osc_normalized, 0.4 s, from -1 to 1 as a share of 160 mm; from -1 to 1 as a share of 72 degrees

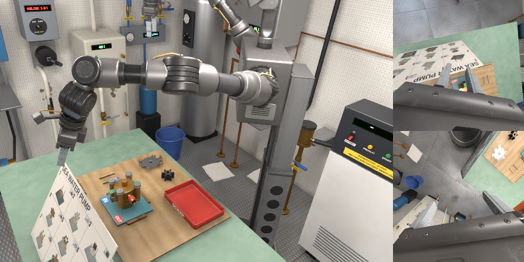R 573 -241 543, 0 0 -100, 0 100 0, 110. L 663 582 351, 34 3 -94, 28 -96 7, 34. Base. Camera 236 1295 909, 4 -86 -51, -99 -9 7

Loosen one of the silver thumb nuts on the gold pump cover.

[0.000, 0.000, 0.000, 0.000, 0.000, 0.000, -1.00, -0.071, -0.074, -0.032, 0.061, 0.031, -0.186, 0.39, 0.000, 0.000, 0.000]
